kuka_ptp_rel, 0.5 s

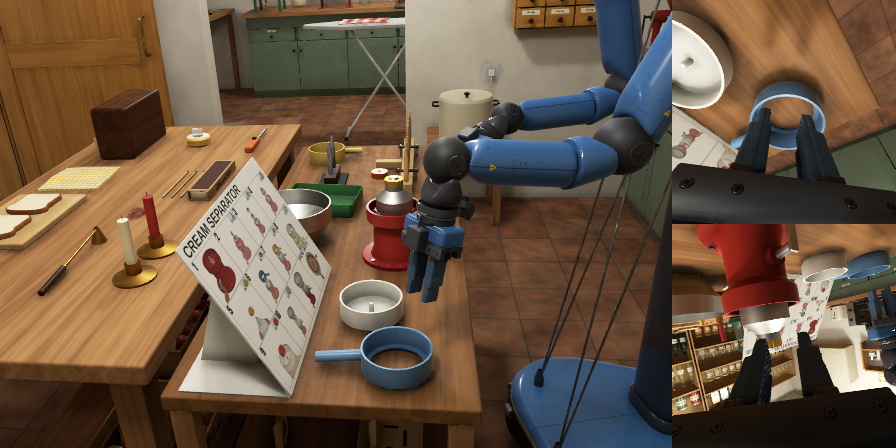R joints -8 -23 114 44 -30 -47, 467 -81 181, 81 47 -35, -50 87 0, 29. L joints 8 22 78 -4 -88 19, 613 303 122, 20 10 -97, -46 89 0, 28. Torso joints 777. Base. Camera 834 1167 664, -9 -90 -42, -99 12 -6

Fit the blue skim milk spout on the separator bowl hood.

L: PTP_REL {A1 5.02, A2 2.83, A3 -9.30, A4 -3.28, A5 6.76, A6 11.48}
